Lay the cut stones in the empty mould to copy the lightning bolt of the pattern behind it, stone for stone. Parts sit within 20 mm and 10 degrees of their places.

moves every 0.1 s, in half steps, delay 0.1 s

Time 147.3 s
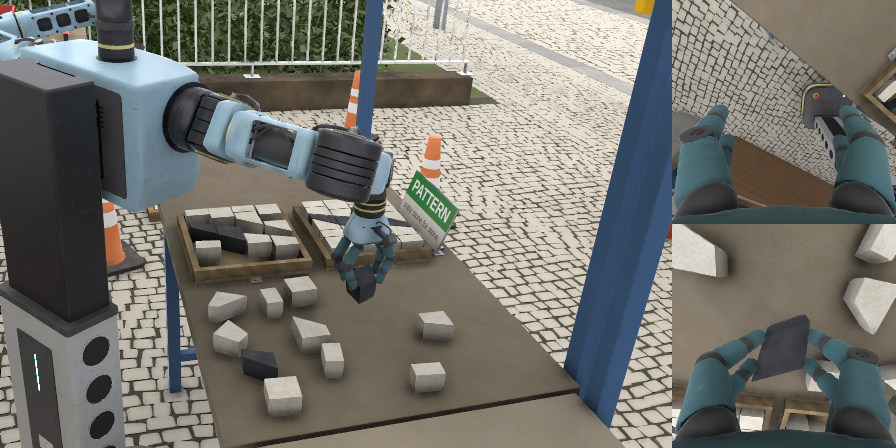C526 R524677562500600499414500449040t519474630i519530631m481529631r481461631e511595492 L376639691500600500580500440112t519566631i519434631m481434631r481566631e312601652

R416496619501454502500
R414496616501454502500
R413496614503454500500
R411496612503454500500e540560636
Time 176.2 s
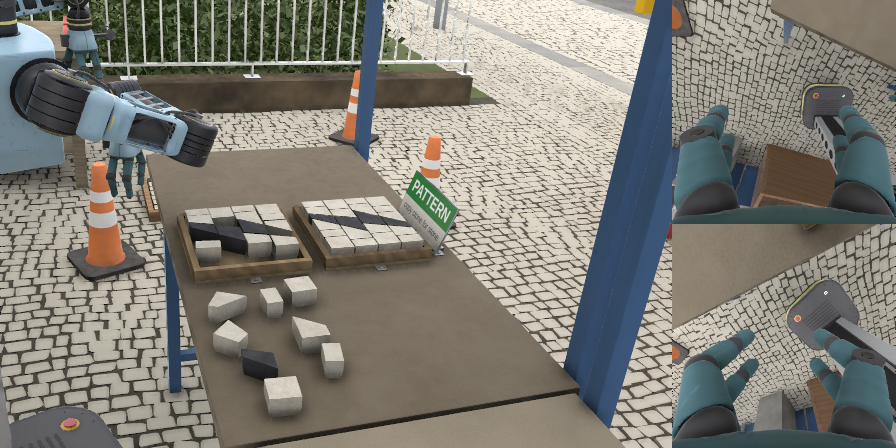C526 R389682660500600500490500401060t519462631i519538631m481538631r481462631e437629600 L346639728500600500562500421112t519566631i519434631m481434631r481566631e274601706

R566500419500518500500
R590500389500524500500
R597500378500526500500
R595500377500528500500
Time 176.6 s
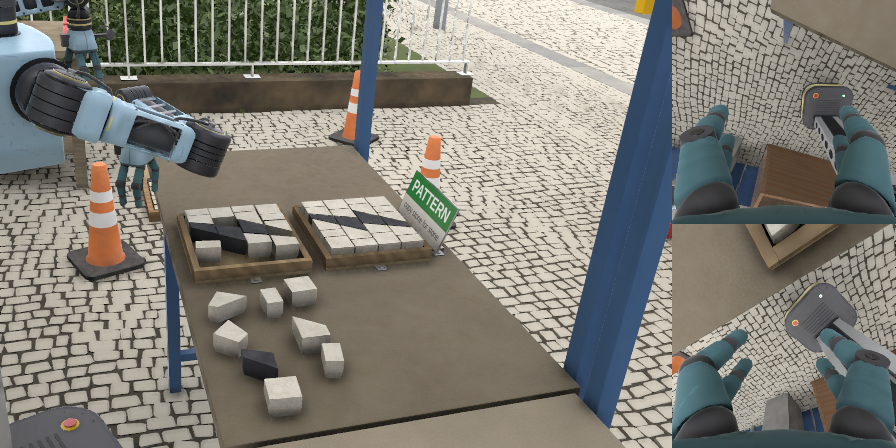C526 R403682645500600501478501402076t519454631i519546631m481546631r481454631e448629582 L346639728500600500562500421112t519566631i519434631m481434631r481566631e274601706

R592500377500528500500
R590500376497528500500
R590500373497526500500
R589500372497526500500
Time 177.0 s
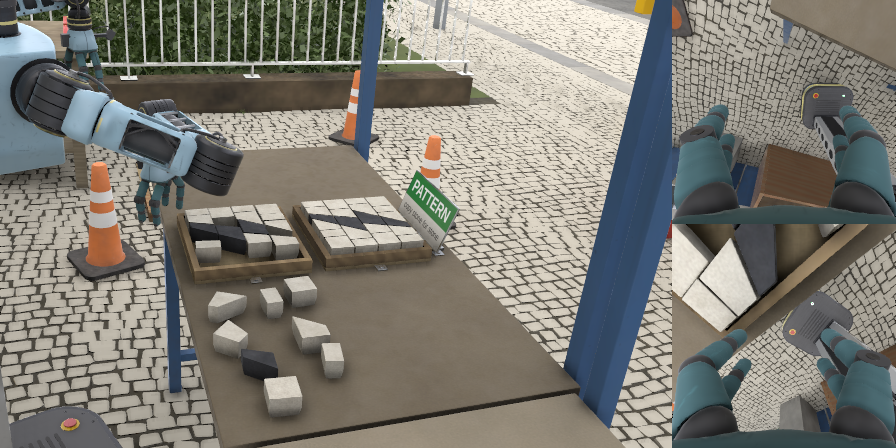C526 R419682624500600501462501407077t519454631i519547631m481547631r481453631e454625555 L346639728500600500562499421112t519566631i519434631m481434631r481566631e274601706

R587500370499526498500
R585500370499528498500
R583500369497528500500
R580500368498528501500
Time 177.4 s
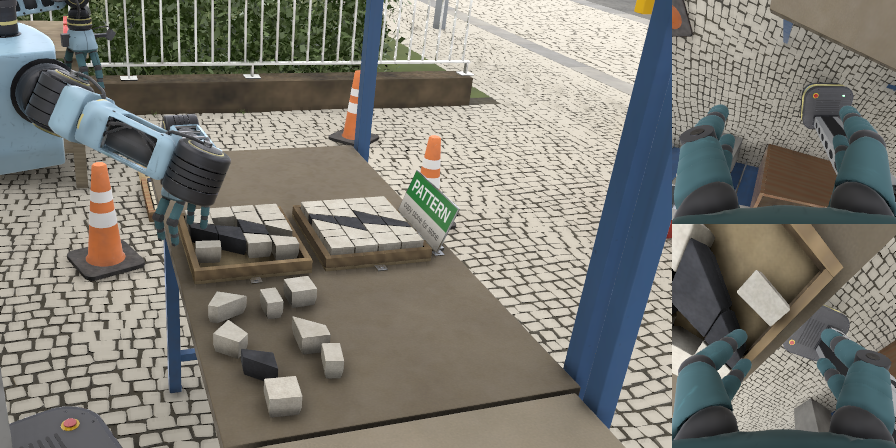C526 R433682605500600501449501414077t519454631i519547631m481547631r481453631e451618534 L346639728500600500562500421112t519566631i519434631m481434631r481566631e274601706

R580500368498526501500
R578498368499526498500
R575498368499526498500
R574498366499526498500
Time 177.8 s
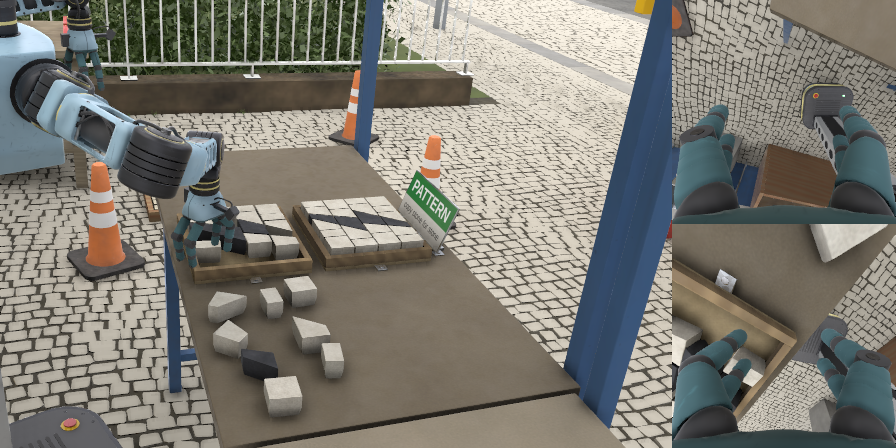C526 R450682580499600501435500424077t519454631i519547631m481547631r481453631e436603508 L346639728500600500562500421112t519566631i519434631m481434631r481566631e274601706

R571500366499526498500
R569500364499528498500e431458458
R567500364499528498500e439468467
R565498363499528498500e450476477
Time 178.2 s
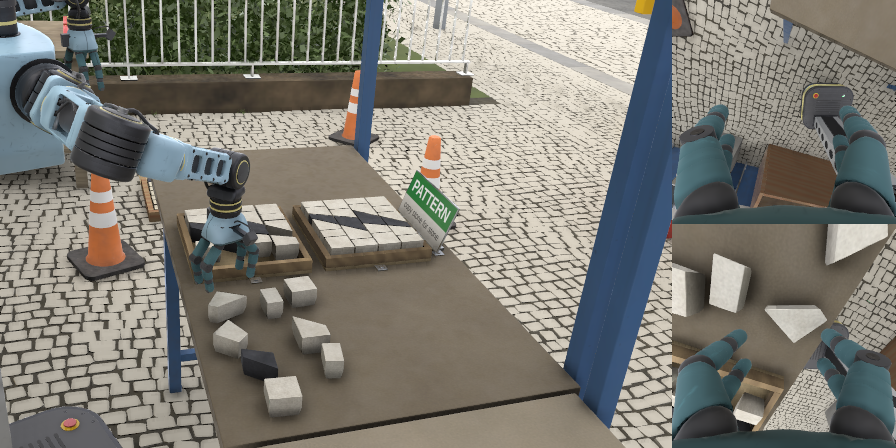C526 R463682557500600501423500436077t519454631i519547631m481547631r481453631e424595499 L346639728500600500562500421112t519566631i519434631m481434631r481566631e274601706

R564498361499526498500e460480484
R561500361497526500500e469486487
R560500362499526498500
R558500361499526498500
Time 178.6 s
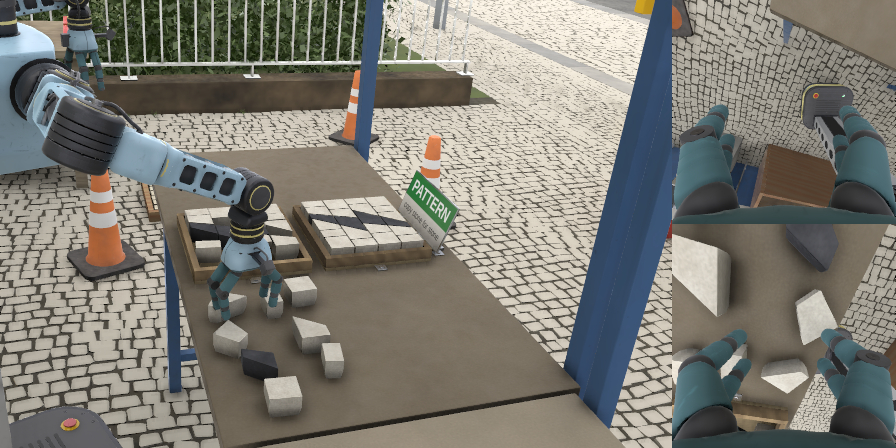C526 R475682533499600501414500449077t519454631i519547631m481547631r481453631e418592497 L346639728500600500562500421112t519566631i519434631m481434631r481566631e274601706

R557500359499526498500
R554504359497526500500
R552512359497528500500
R550522360499528498500
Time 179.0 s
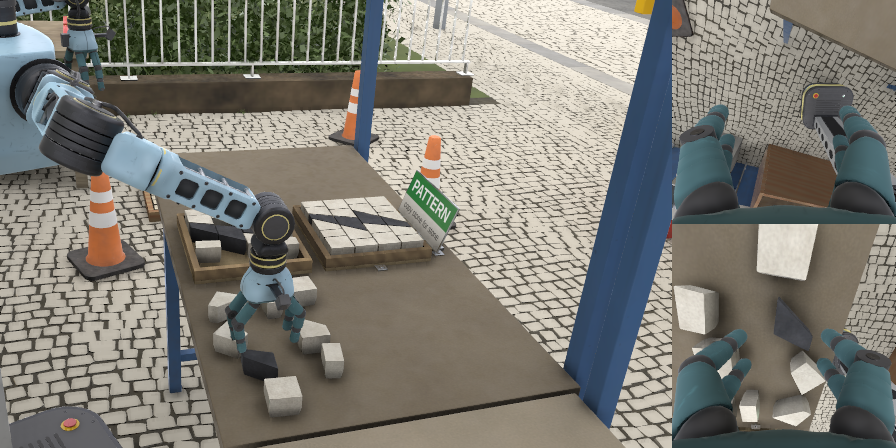C526 R486683509499600501407500464077t519454631i519547631m481547631r481453631e419593497 L346639728500600500562500421112t519566631i519434631m481434631r481566631e274601706

R547528365499526498500
R531520406
R516510453497508500500
hold
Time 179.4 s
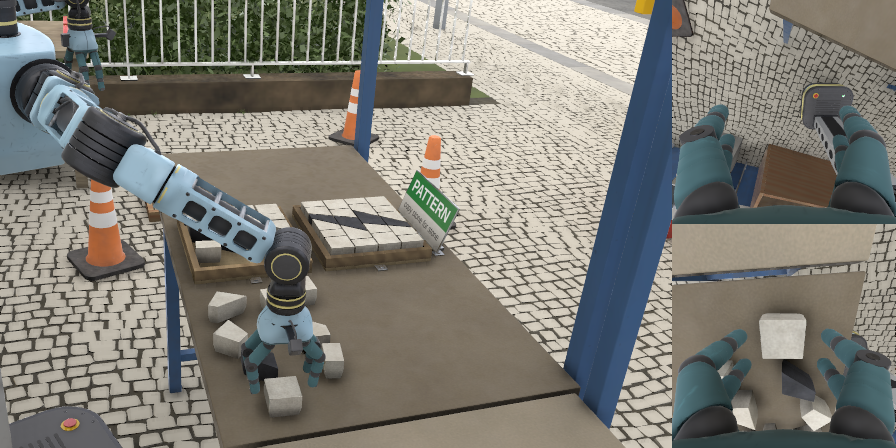C526 R492687491500600501403500475077t519454631i519547631m481547631r481453631e424597500 L346639728500600500562500421112t519566631i519434631m481434631r481566631e274601706

hold
hold
hold
hold
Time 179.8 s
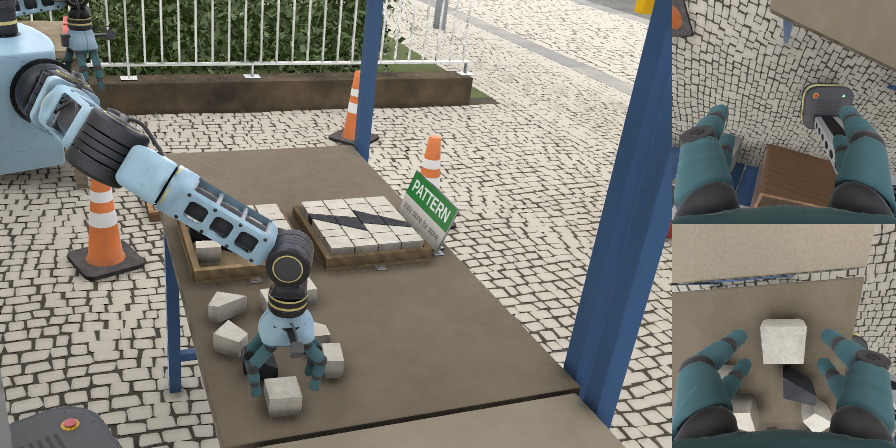C526 R493687490500600500403500475077t519454631i519547631m481547631r481453631e425597500 L346639728500600500562500421112t519566631i519434631m481434631r481566631e274601706

R498500501
R497500503
hold
hold
hold
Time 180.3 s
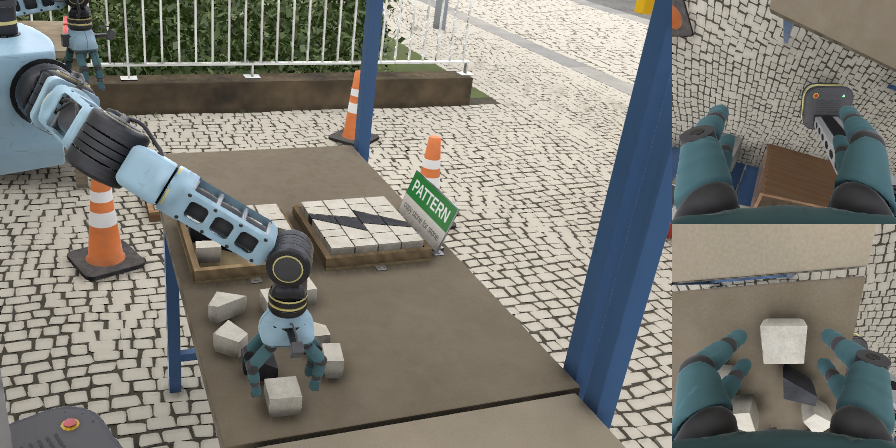C526 R493687491500600500403500475077t519454631i519547631m481547631r481453631e425597500 L346639728500600500562500421112t519566631i519434631m481434631r481566631e274601706

R498516501t500507500i500495500m500494500r500506500
R498530501500502500500t500513500i500489500m500488500r500512500
R498530501t500513500i500489500m500488500r500512500
Rt500512500i500489500m500488500r500512500
Rt500505500i500489500m500490500r500510500
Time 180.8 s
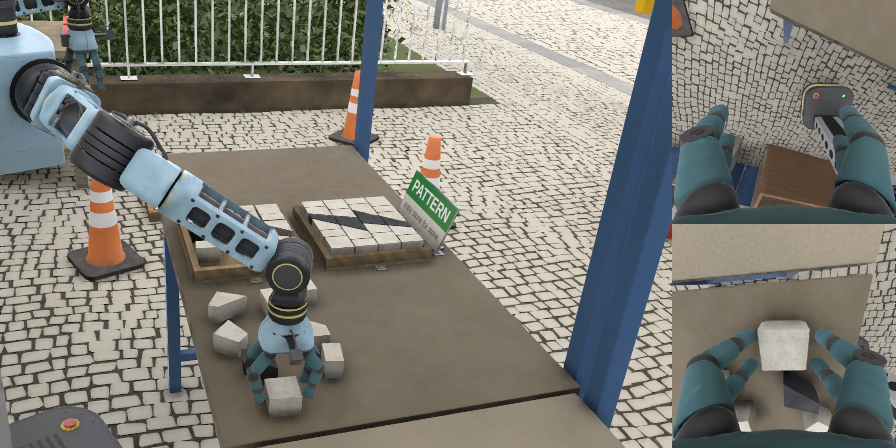C526 R493691491499600500403499476055t519466631i519537631m481536631r481464631e427599501 L346639728500600500562500421112t519566631i519434631m481434631r481566631e274601706

Rt500499500i500495500m500500499r500505500
Rt500503499i500496499m500495499r500504499
R498498501t500511498i500487497m500486497r500513497
R498486501t500516497i500478495m500477495r500522495
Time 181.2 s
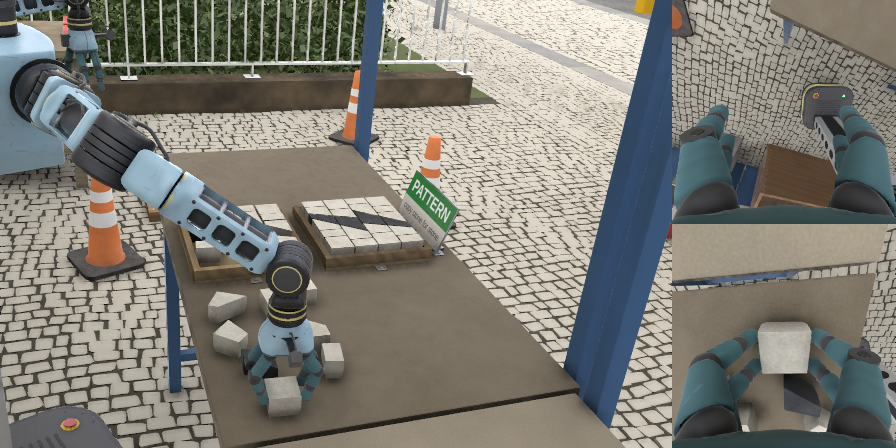C526 R493692491499600500403500476050t519468631i519534631m481534631r481467631e427599501 L346639728500600500562500421112t519566631i519434631m481434631r481566631e274601706

R498468501t500517497i500476494m500475494r500524494
R496434501i500476494e469482484
R492408509e459480479
R478420549i500475494
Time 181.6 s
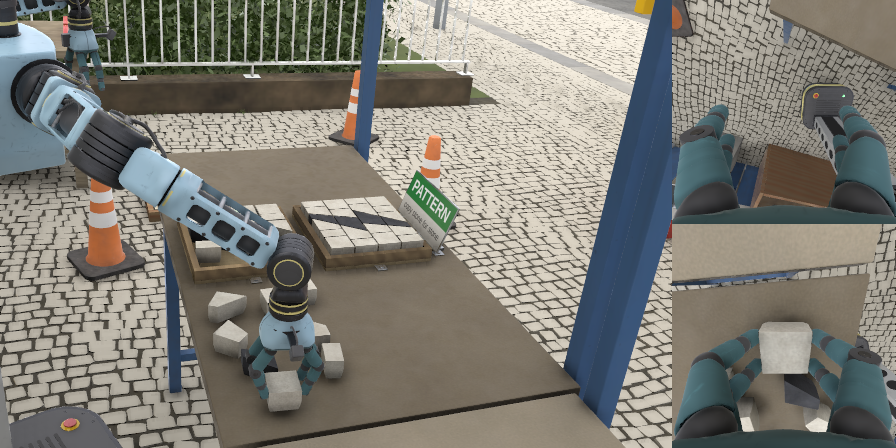C526 R493687491499600500403499476048t519470631i519534631m481533631r481469631e425597500 L346639728500600500562500421112t519566631i519434631m481434631r481566631e274601706

R462452592500498500500
R450480622
R446492633500496500500
R445496637
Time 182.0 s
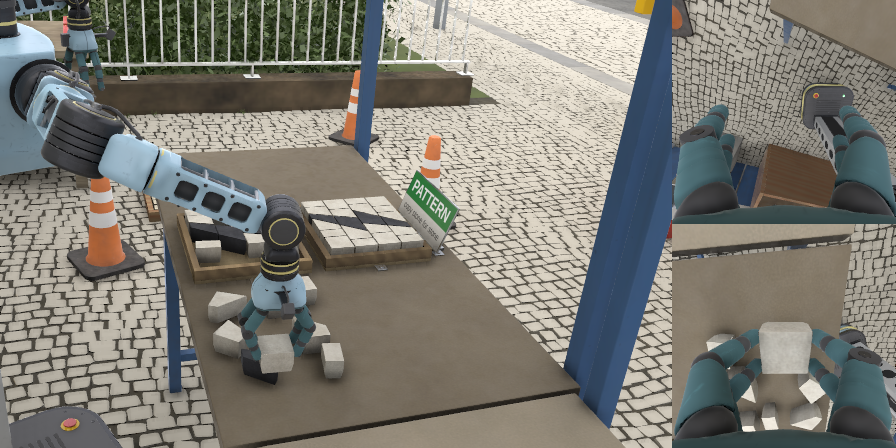C526 R486677506500600499403500475048t519470631i519534631m481533631r481469631e416591496 L346639728500600500562500421112t519566631i519434631m481434631r481566631e275601706

R445498637503496500500e490490498
R443498638e504500502
R445498637e510506502
R443498635501498502500e521512506
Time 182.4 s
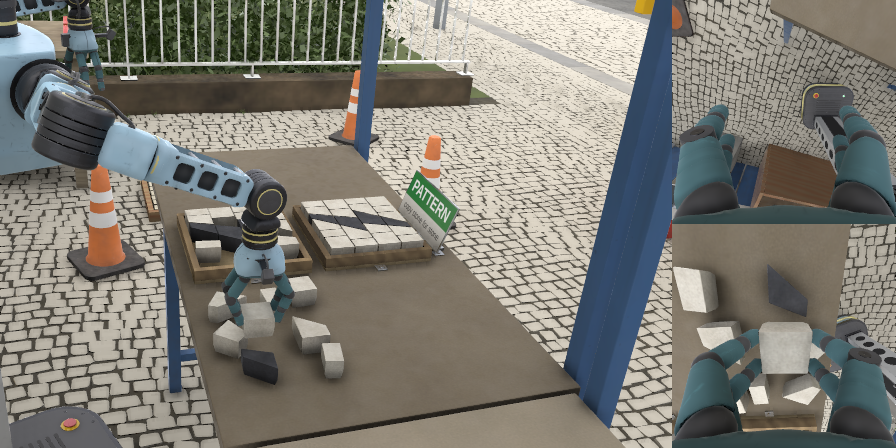C526 R478677527501600499404500473048t519470631i519534631m481533631r481469631e415590496 L346639728500600500562500421112t519566631i519434631m481434631r481566631e275601706

R443498638
R443498638501496502500
R445498637
R443498635
